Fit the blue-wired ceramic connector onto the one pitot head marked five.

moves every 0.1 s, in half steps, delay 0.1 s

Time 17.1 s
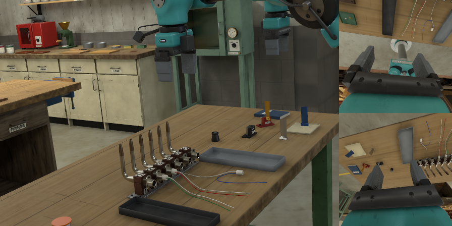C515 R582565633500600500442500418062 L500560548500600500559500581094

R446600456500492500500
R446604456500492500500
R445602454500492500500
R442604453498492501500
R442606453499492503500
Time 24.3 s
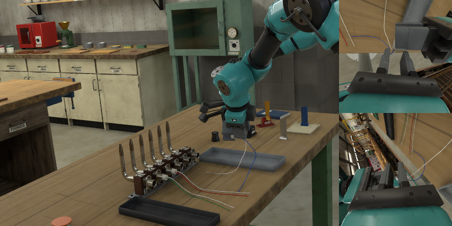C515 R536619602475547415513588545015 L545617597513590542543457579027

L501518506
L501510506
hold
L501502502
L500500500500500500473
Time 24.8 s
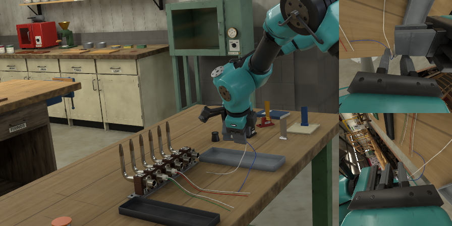C515 R536619602475547415513588545015 L546620598512590542546457578027

hold
hold
hold
R499500498500500500517
hold
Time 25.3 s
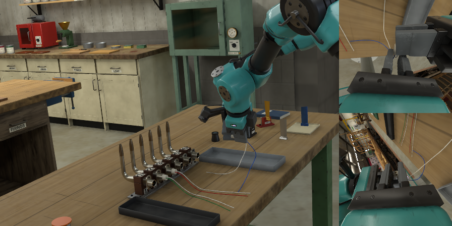C515 R536619602475547415513589545015 L546621598512590542546457578014

hold
hold
hold
hold
R502496511
R506490522 L498502501
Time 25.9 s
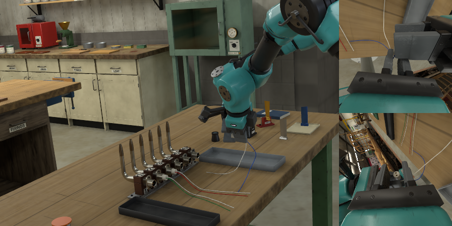C515 R536619602475547415513588545032 L546621598512590542546457578014

R514480538502500499500 L490506503497502499500
R521472555506500499500 L479512508494502501500
R538466571510500497500 L460524519488504503500
R550466575511500496500 L444534527481506504500
R556464583514500496500 L432542531478506506500
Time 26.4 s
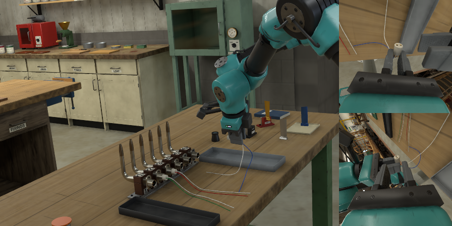C515 R541613613476550417514586548032 L541623600512592537548462579014

R558464582516500495500 L429542533478506506500
R556464578516500495500 L432542531480506505500
R553466573516500495500 L437540528483506503500
R540476551511500496500 L451534522490504503500
R525484534508500498500 L458530520495502503500
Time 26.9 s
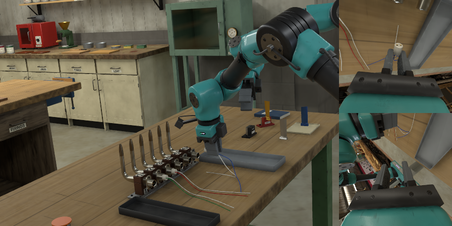C515 R557604635477562425518578560032 L523634608511598518554479582014

R512492516 L471522515497500502500
L482514509
L491506505
hold
hold
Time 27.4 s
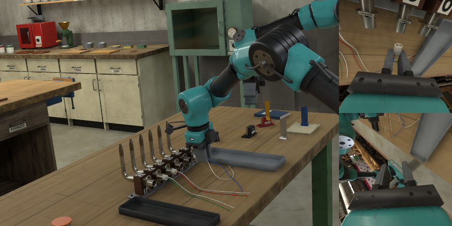C515 R560601640478565427519576562032 L516640612510598515554482582014

hold
L497504502500502500500
L493510504
L490518506
L488520507499500498500
L488516507
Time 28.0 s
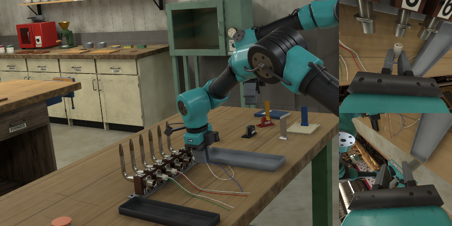C515 R560601639478565427519576562032 L515642613510598515555482581014

L489508509
L491504508
L490502506
L491500505
L492500507
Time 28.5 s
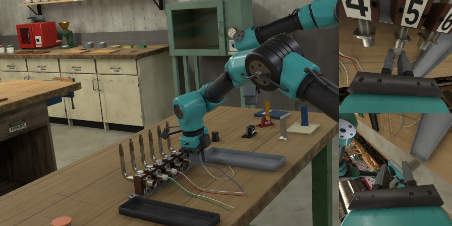C515 R560601639478565427519576562032 L512644614511598514555482582014

L492500507
hold
L494502506
hold
hold
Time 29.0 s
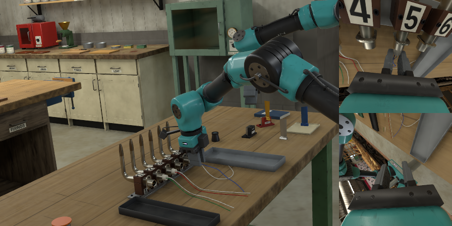C515 R560601639478565427519576562032 L511644615511598514555482582014

L496500505
L492500507
L491502508
L489502509
L491502508
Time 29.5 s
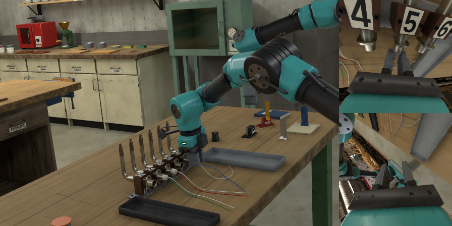C515 R560601639478565427519576562032 L510644616511598514555482582014

L491502508
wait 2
L492502507
L496502505
L499502503
L501502502
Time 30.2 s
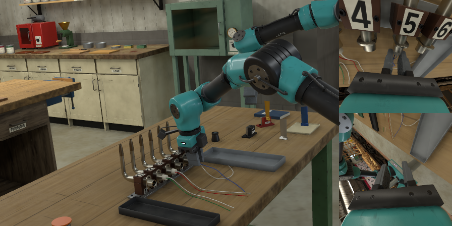C515 R560601639478565427519576562032 L510644616512598514555482582014

hold
hold
L503500501
hold
hold
L500500500
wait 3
L500500500500500500514
hold
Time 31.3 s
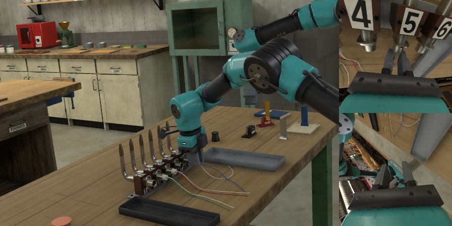C515 R560601640478565427519576562032 L510644616511598514555482582014

hold
hold
L500496500
L502490499
L502476496
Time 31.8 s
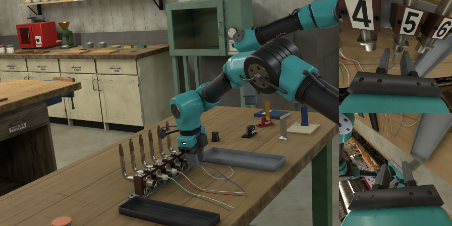C515 R560601640478565427519576562032 L510643616511598514555482582028

L506458490
L511440484
L526428477
L536424471
L543422470
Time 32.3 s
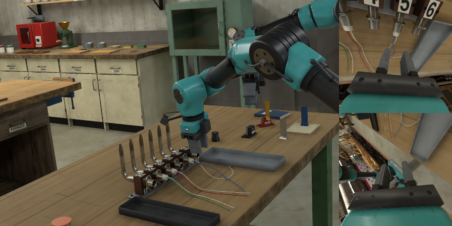C515 R560601640478565427519576562032 L514629611511598515555482582028

L539432472
L530450480
L516472488
L507488496
L502496499
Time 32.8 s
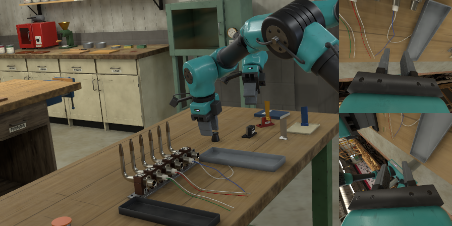C515 R560601640478565427519576562032 L522616606511598514555482582028

hold
hold
hold
hold
hold
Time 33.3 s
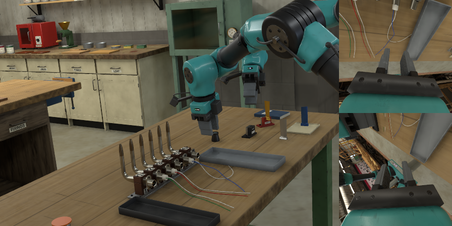C515 R560601639478565427519576562032 L522615606511598514555482582028

hold
hold
hold
hold
hold
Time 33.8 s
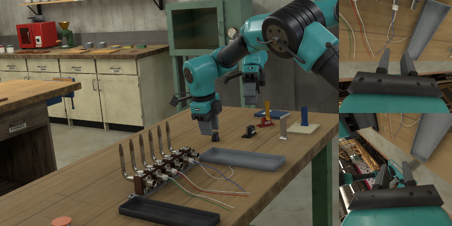C515 R560601639478565427519576562032 L522615606511598514555482582028

done
